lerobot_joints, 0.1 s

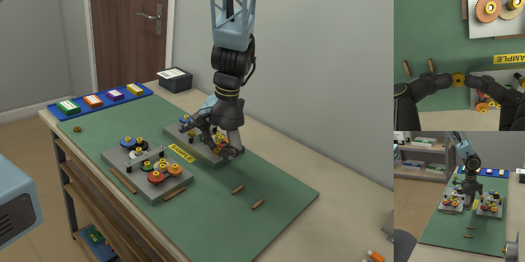R joints 28 43 20 113 -29 28 -60, 648 -129 111, 1 0 -100, 31 95 0, 17, tips 0 -23 157, 30 126 156, 0 17 159, -30 124 157. Torso joints 555. Camera 47 -420 596, 72 44 -54, 57 -82 10
{"j1.pos": 28.4, "j2.pos": 42.8, "j3.pos": 19.9, "j4.pos": 113.2, "j5.pos": -28.8, "j6.pos": 28.1, "j7.pos": -59.7, "grip.pos": 11, "thumb_x.pos": 0.0, "thumb_y.pos": -22.9, "thumb_z.pos": 156.8, "index_x.pos": 30.3, "index_y.pos": 126.1, "index_z.pos": 155.6, "middle_x.pos": 0.0, "middle_y.pos": 17.2, "middle_z.pos": 159.1, "ring_x.pos": -30.3, "ring_y.pos": 124.0, "ring_z.pos": 157.0, "t1.pos": 555.3}

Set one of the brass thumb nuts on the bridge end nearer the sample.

{"j1.pos": 23.6, "j2.pos": 40.9, "j3.pos": 19.5, "j4.pos": 116.5, "j5.pos": -28.2, "j6.pos": 26.7, "j7.pos": -55.1, "grip.pos": 1, "thumb_x.pos": 0.0, "thumb_y.pos": -18.5, "thumb_z.pos": 155.1, "index_x.pos": 30.3, "index_y.pos": 127.4, "index_z.pos": 154.4, "middle_x.pos": 0.0, "middle_y.pos": 8.5, "middle_z.pos": 154.8, "ring_x.pos": -30.3, "ring_y.pos": 123.9, "ring_z.pos": 157.1, "t1.pos": 555.3}
